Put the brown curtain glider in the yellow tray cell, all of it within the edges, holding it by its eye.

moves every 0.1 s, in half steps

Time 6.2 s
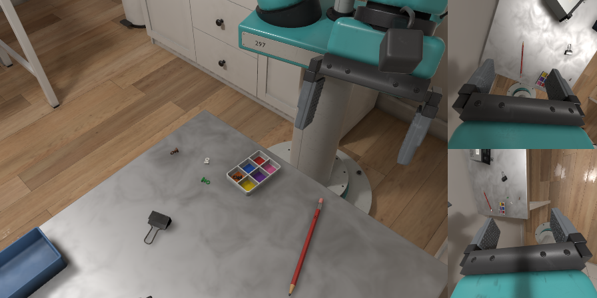C548 R447565408502580439427543554094 L531576317478589461413500550094

L500500500500500500495
L493504505500502500500
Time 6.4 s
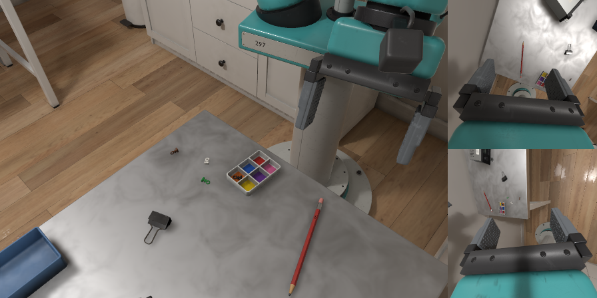C548 R447565408502580439427543554094 L531576318478589461413500550089

L480508513500504500490
L460518527498506500500
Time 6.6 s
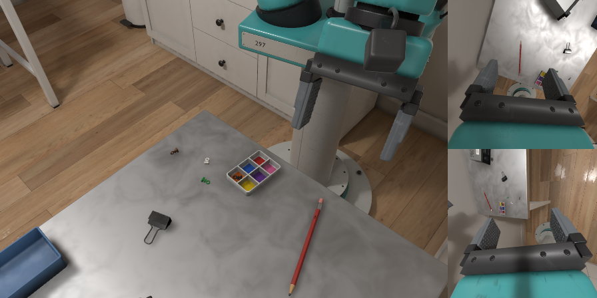C548 R447565408502580439427543554094 L528577319477589461414500551082

L440530540498510502495
L423538551498514502500
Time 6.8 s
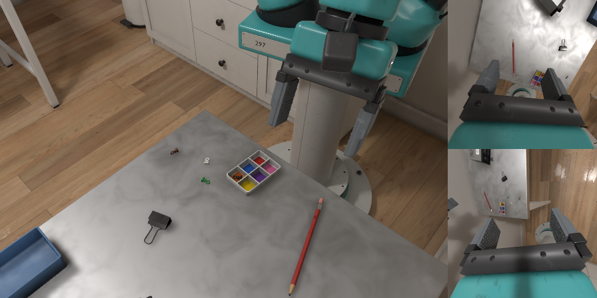C548 R447565408502580439427542554094 L520581325474589461417500555077

L420540555498516502495
L418542558498516502500
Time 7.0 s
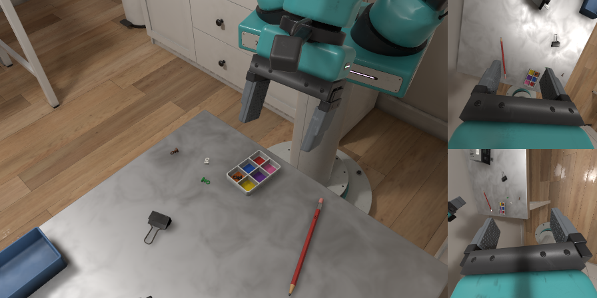C548 R447565408502580439427542554094 L512585331471588462420500560072

L418542556498516502494
L418544556498516502500
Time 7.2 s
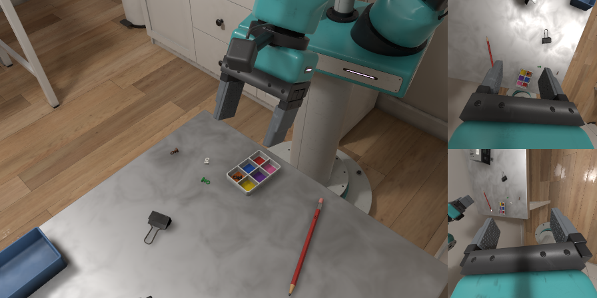C548 R447565408502580439427542554094 L503590337469588463424500565066

L418546558498516502495
L420548557498516502500
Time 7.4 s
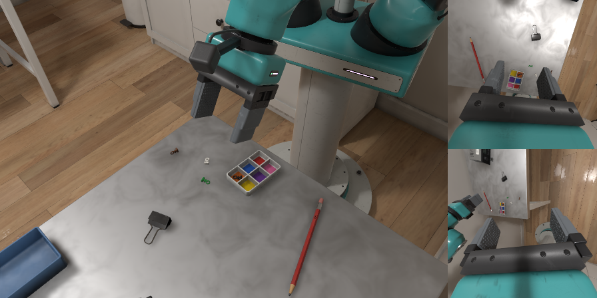C548 R447565408502580439427542554094 L494595344466587465428500569061

L422550555498516502494
L424554555498516502500
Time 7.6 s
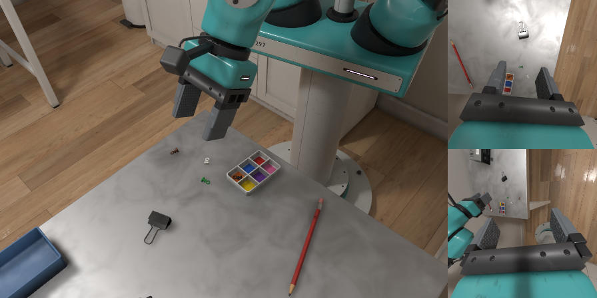C548 R447565408502580439427542554094 L485601350464587466432500573055

L426558555498514502496
L432558554498514502500
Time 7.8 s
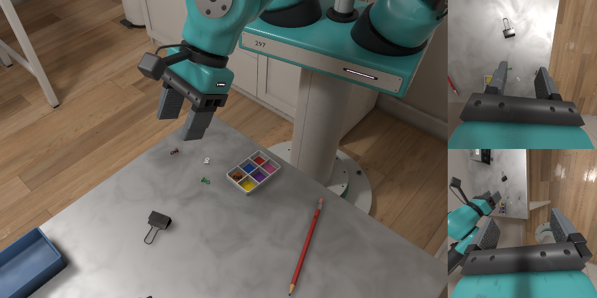C548 R447565408502580439427542554094 L477607356461586468436500577051

L435564551498516502500
L450562541498514502500
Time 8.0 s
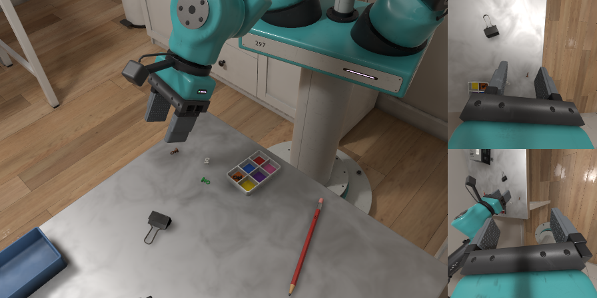C548 R447565408502580439427542554094 L471614362459586469441500580051

L466558530498512502500
L481546519498508502500
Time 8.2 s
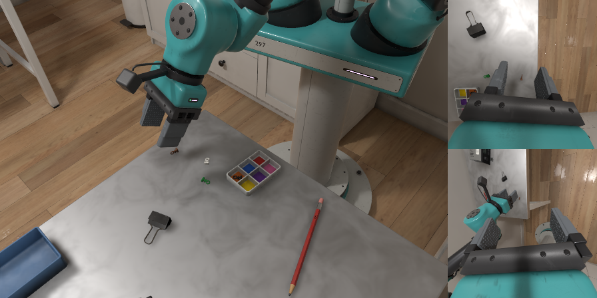C548 R447565408502580439427542554094 L468620365457586471444501583051

L493532509500504502500
L501516504
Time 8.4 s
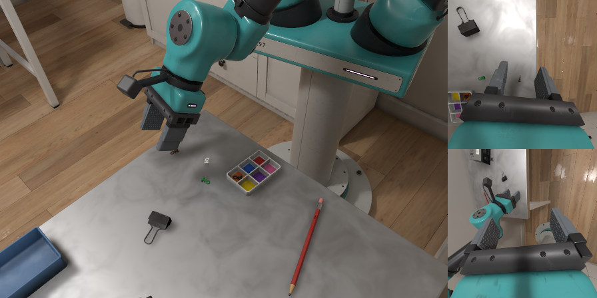C548 R447565408502580439427543554094 L467623366457585471445500583051

L500506500500502500500
hold
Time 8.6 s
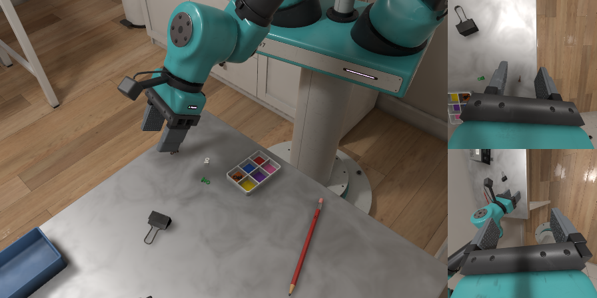C548 R447565408502580439427543554094 L467623366457585471445500584051

L500500500
hold
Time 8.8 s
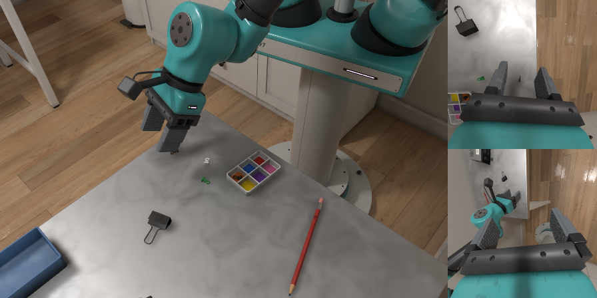C548 R447565408502580439427543554094 L467623366457585471445500584051

L500500500500500500475
L502508500
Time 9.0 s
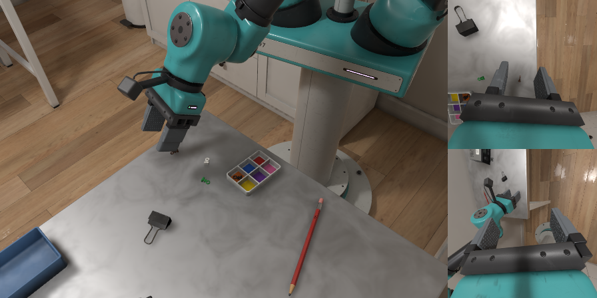C548 R447565408502580439427543554094 L467623366456585471445500584044

L502520502
L503530504
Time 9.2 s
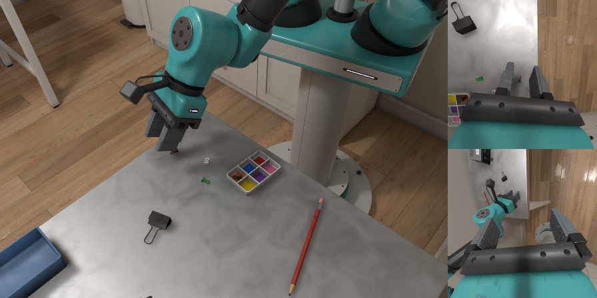C548 R447565408502580439427543554094 L468626366457585471445500584027

L503534506500498502500
L505532503
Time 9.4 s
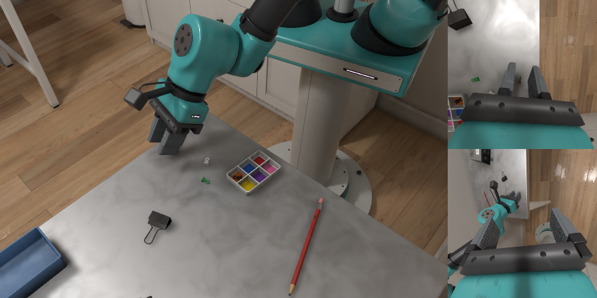C548 R447565408502580439427543554094 L468630367456585471445500583026

L502526502
L500520502
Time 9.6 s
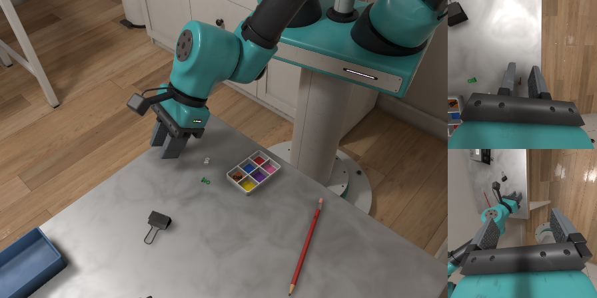C548 R447565408502580439427543554094 L468633367456585471445500583026

L500514500
hold
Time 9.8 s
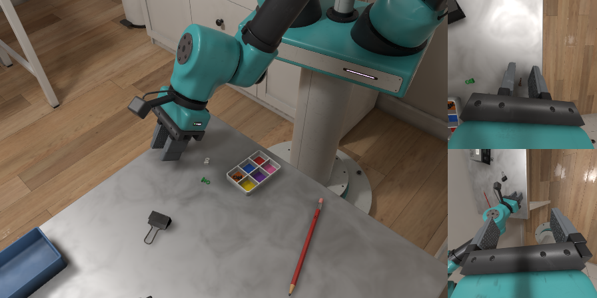C548 R447565408502580439427543554094 L468634367456585471445500583026

hold
L500500500500500500473
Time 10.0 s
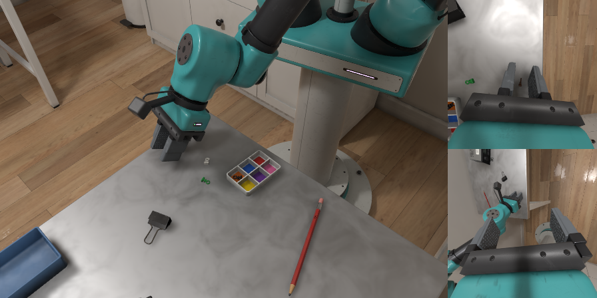C548 R447565408502580439427543554094 L468634367456585471445500583026

hold
hold
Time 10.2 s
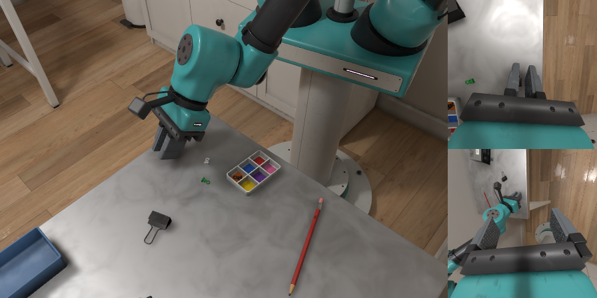C548 R447565408502580439427543554094 L468634367456585471445500583010

hold
hold
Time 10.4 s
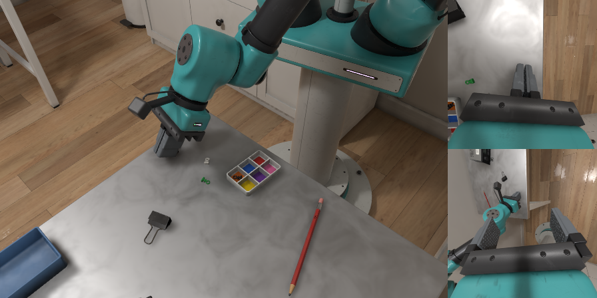C548 R447565408502580439427543554094 L468634367456585471445500583001

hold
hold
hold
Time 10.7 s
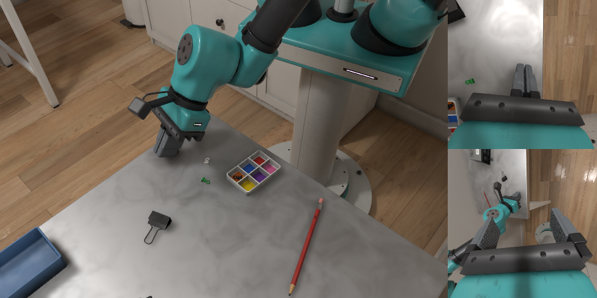C548 R447565408502580439427543554094 L468634367456585471445500583001

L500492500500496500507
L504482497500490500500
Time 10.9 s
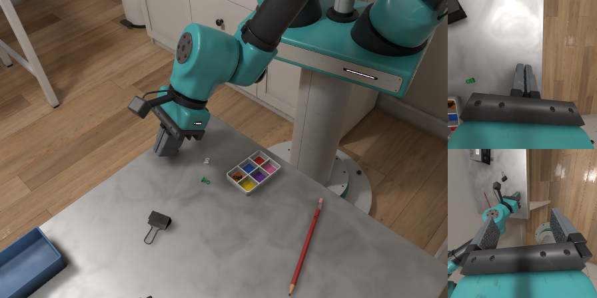C548 R447565408502580439427543554094 L468633367457585470443500582001

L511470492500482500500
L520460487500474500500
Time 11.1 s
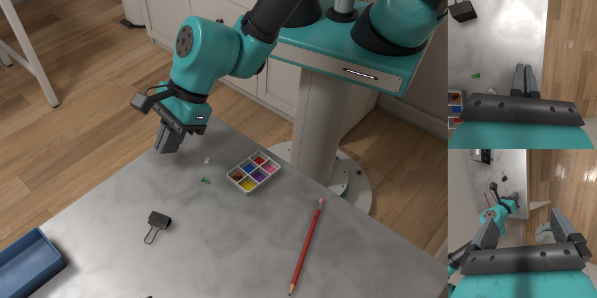C548 R447565408502580439427543554094 L470629366459585467436499577002

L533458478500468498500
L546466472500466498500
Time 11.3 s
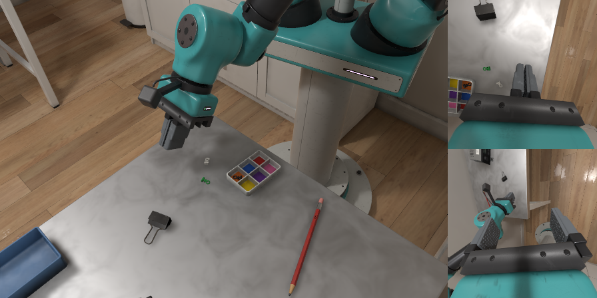C548 R447565408502580439427543554094 L474625363464585462427500569002

L553478467500464500500
L557484464500464500500
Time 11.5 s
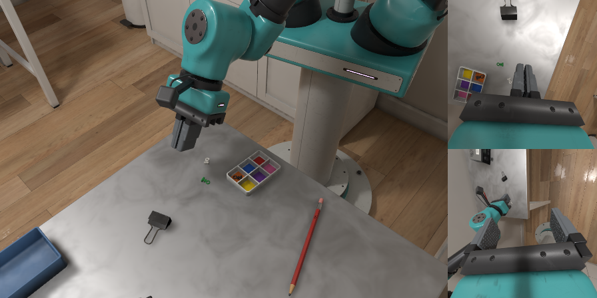C548 R447565408502580439427543554094 L480622359469585458419499558002

L559492464500464498500
L561494464500464498500
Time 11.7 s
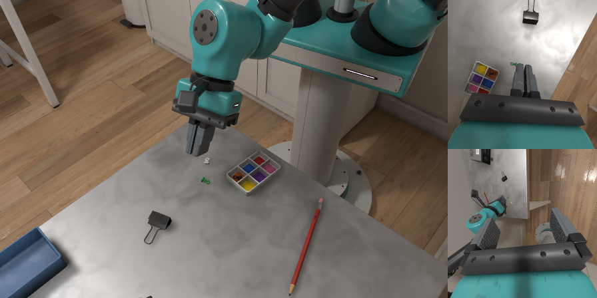C548 R447565408502580439427543554094 L486621355475585454411500547002

L559500466500464500500
L559502466500466500500
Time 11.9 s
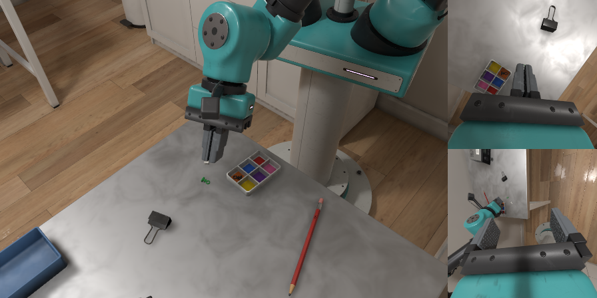C548 R447565408502580439427543554094 L493622351481585451406499534002

L557506466500466498500
L554508469500468498500
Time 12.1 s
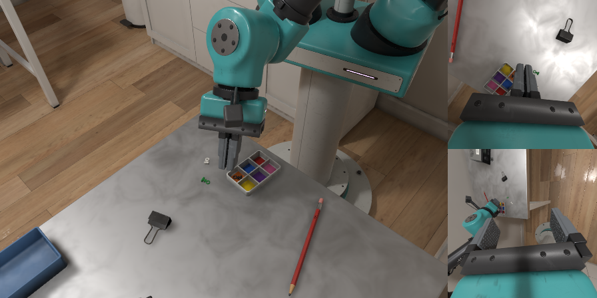C548 R447565408502580439427543554094 L499622348488585449403500522002

L543512475500472500500
L534514482500478500500
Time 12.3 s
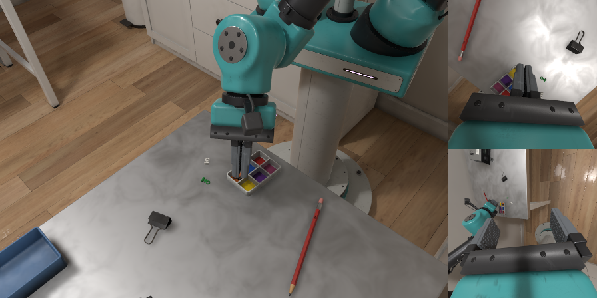C548 R447565408502580439427543554094 L503623345493585448401499513002

L519514491500486498500
L509512494500492500500
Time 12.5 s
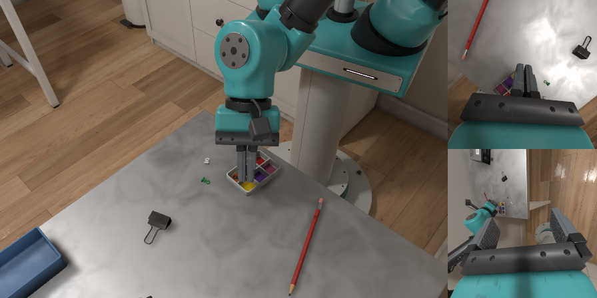C548 R447565408502580439427543554094 L505625344496585448400500508002

L504508497500496500500
hold
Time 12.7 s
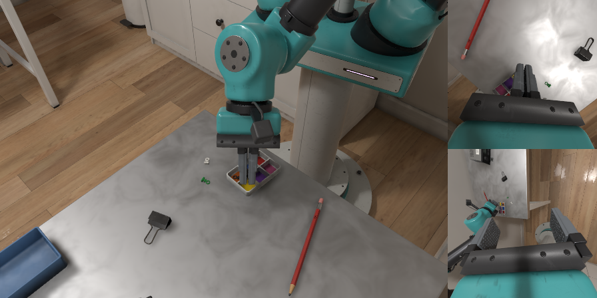C548 R447565408502580439427543554094 L505626344496585448400500507002

hold
hold
L500508500
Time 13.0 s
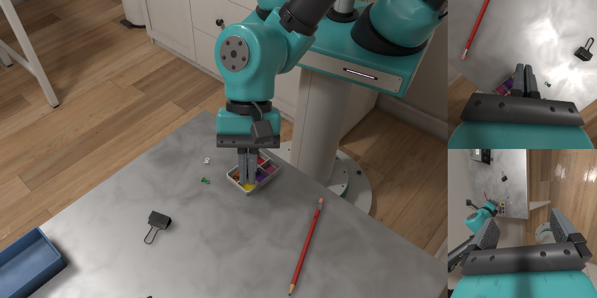C548 R447565408502580439427543554094 L505626344496585448400500507002

L500516500
L500520500
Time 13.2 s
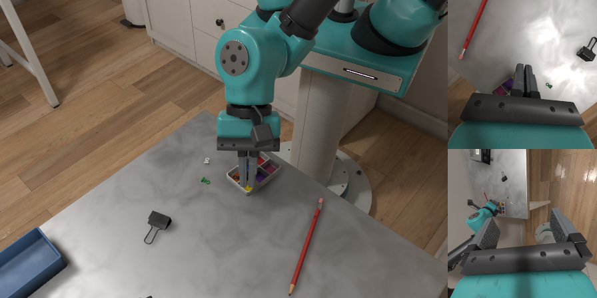C548 R447565408502580439427543554094 L505628344496585448400500507002

L500518502
L500514502
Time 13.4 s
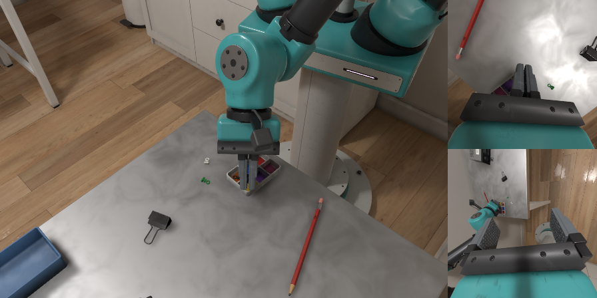C548 R447565408502580439427543554094 L505630344496585448400500507002

L500508500
hold
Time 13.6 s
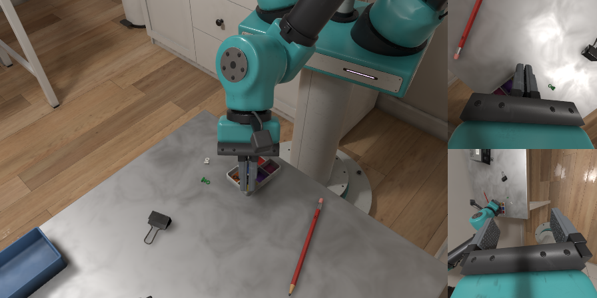C548 R447565408502580439427543554094 L505631344496585448400500507002

hold
hold
L500500500500500500518
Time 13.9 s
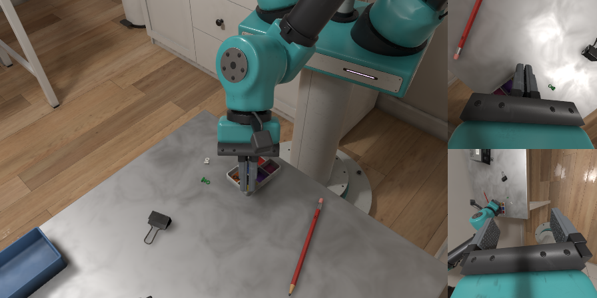C548 R447565408502580439427543554094 L505630344496585448400500507002

hold
hold
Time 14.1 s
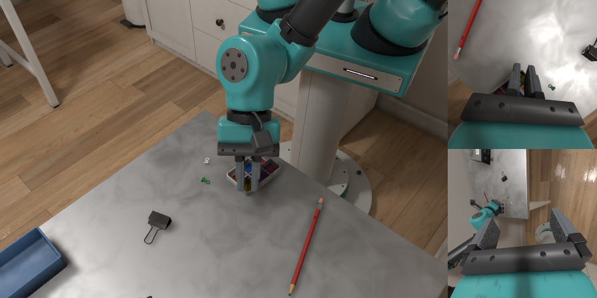C548 R447565408502580439427543554094 L505631344496585448400500507016

hold
L500492500500500500513
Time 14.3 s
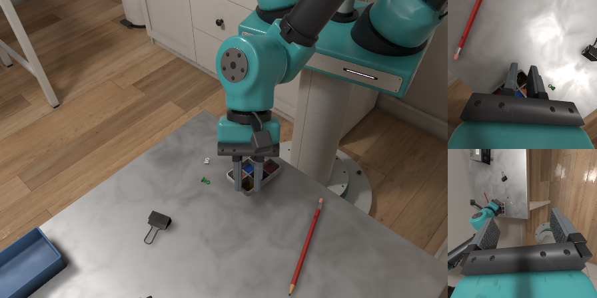C548 R447565408502580439427543554094 L505631344496585448400500507020

L500478502
L501456508500500500517
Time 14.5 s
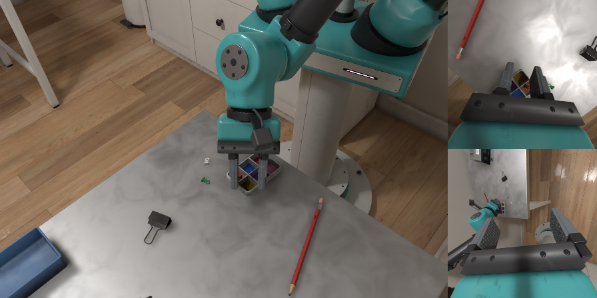C548 R447565408502580439427543554094 L506628344496585448400500507033

L501434520
L501420534500500500518
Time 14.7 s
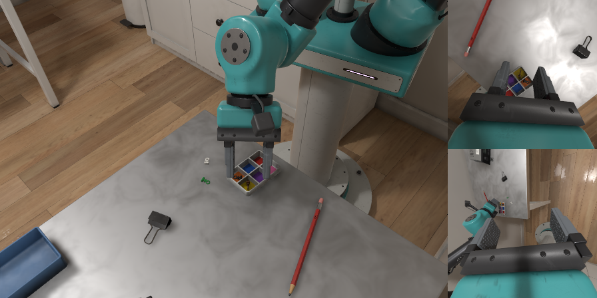C548 R447565408502580439427543554094 L506621346496585448400500507045

L501418546
L501432546
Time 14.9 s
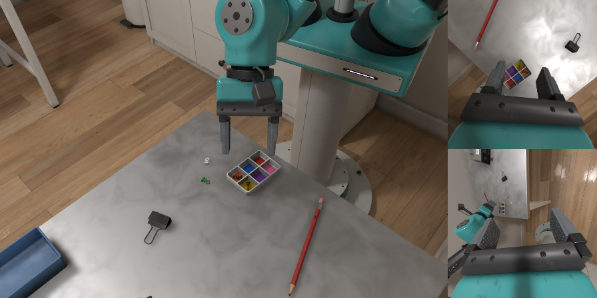C548 R447565408502580439427543554094 L506612351496585448400500507059

L502452538
L502476522
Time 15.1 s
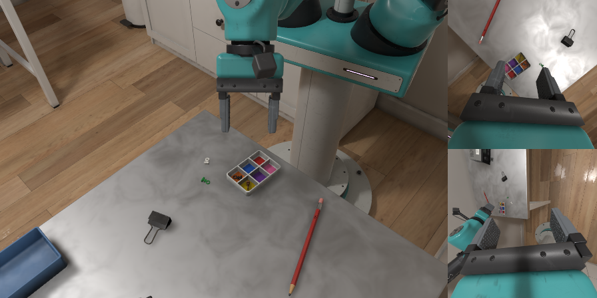C548 R447565408502580439427543554094 L506607355496585448400500507059

L502490510
hold
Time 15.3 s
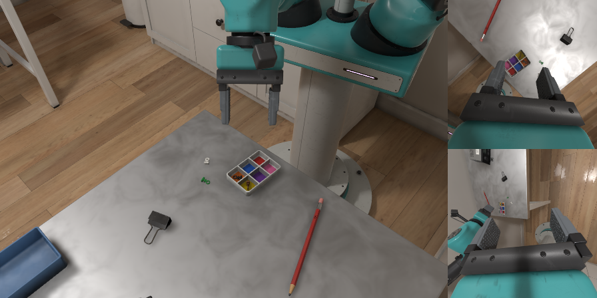C548 R447565408502580439427543554094 L506605356496585448400500507059

L500500500498500500500
hold
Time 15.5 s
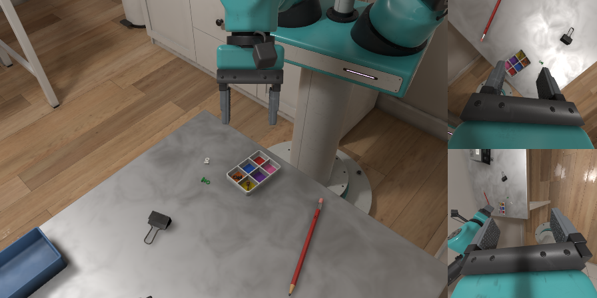C548 R447565408502580439427543554094 L506605356496585447400500507059

hold
hold
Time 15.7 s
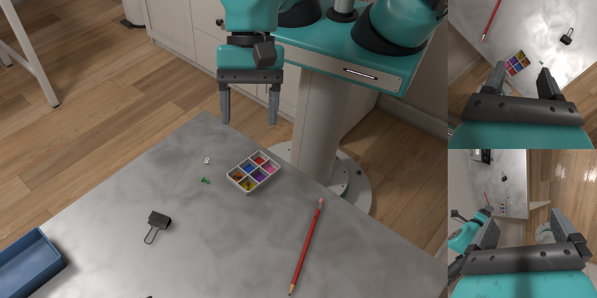C548 R447565408502580439427543554094 L506605356496585447400500507059

hold
hold
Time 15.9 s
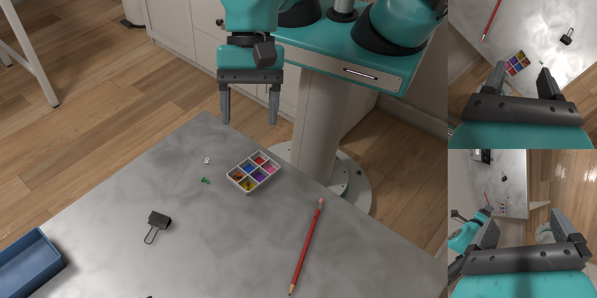C548 R447565408502580439427543554094 L506605356496585447400500507059

hold
hold
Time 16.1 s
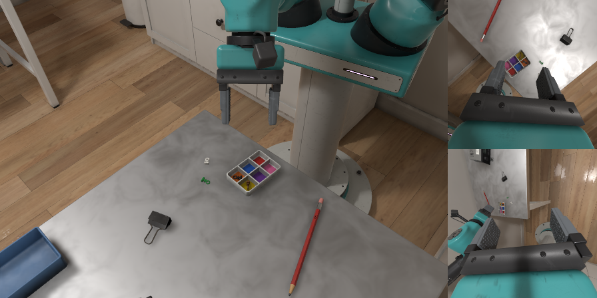C548 R447565408502580439427543554094 L506605356496585447400500507059

hold
hold
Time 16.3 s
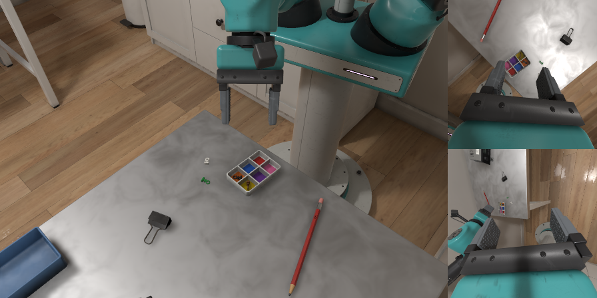C548 R447565408502580439427543554094 L506605356496585447400500507059

done
